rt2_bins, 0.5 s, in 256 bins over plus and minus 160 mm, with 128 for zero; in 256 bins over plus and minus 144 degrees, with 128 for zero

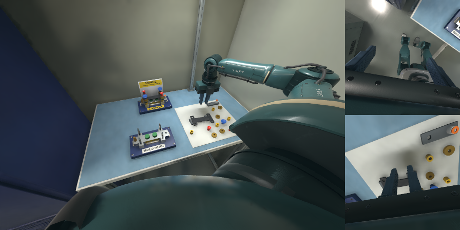R 412 -471 74, 0 0 -100, -39 -92 0, 21. L 300 217 337, 0 0 -100, 0 -100 0, 110. Base. Head -34 46. Camera 96 -46 479, 58 -40 -71, -57 -82 0

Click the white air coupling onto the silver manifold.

0 126 47 118 128 128 127 206 128 128 128 128 128 128 0 128 128 128 128 128
